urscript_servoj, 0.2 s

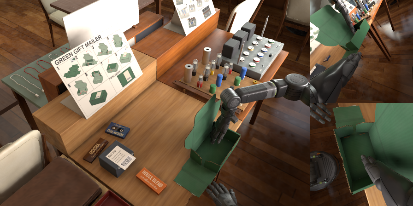R joints 90 21 -89 73 91 -89 16, 493 -90 846, -56 -33 -76, 58 51 -64, 28, tips 56 104 74, 26 143 97, 4 151 105, -17 145 98, -40 123 86. L joints -2 35 5 133 54 -80 -20, 359 236 786, 8 -3 -100, -72 69 -8, 31, tips 55 -104 74, 27 -144 97, 4 -155 100, -18 -145 97, -40 -123 85. Torso joints 230. Base. Camera 307 773 1858, 43 -56 -70, -79 -61 0
servoj([1.5722, 0.3640, -1.5527, 1.2813, 1.5911, -1.5495, 0.2710]) # right
rq_move(180) # right
set_thumb([0.056, 0.104, 0.074]) # right
set_index([0.026, 0.143, 0.097]) # right
set_middle([0.004, 0.151, 0.105]) # right
set_ring([-0.017, 0.145, 0.098]) # right
set_little([-0.040, 0.123, 0.086]) # right
servoj([-0.0365, 0.6098, 0.0946, 2.3166, 0.9378, -1.3879, -0.3427]) # left
rq_move(173) # left
set_thumb([0.055, -0.104, 0.074]) # left
set_index([0.027, -0.144, 0.097]) # left
set_middle([0.004, -0.155, 0.100]) # left
set_ring([-0.018, -0.145, 0.097]) # left
set_little([-0.040, -0.123, 0.085]) # left
set_torso([0.230])
set_base([0.000, 0.000, 0.0000])

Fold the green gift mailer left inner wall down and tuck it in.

servoj([1.5608, 0.3306, -1.5759, 1.2170, 1.6169, -1.6091, 0.2480]) # right
rq_move(220) # right
set_middle([0.002, 0.134, 0.119]) # right
set_little([-0.039, 0.122, 0.086]) # right
servoj([-0.3117, 0.3768, 0.1336, 2.2654, 0.7616, -0.9860, -0.5839]) # left
rq_move(174) # left
set_torso([0.229])
set_base([0.000, 0.000, 0.0003])
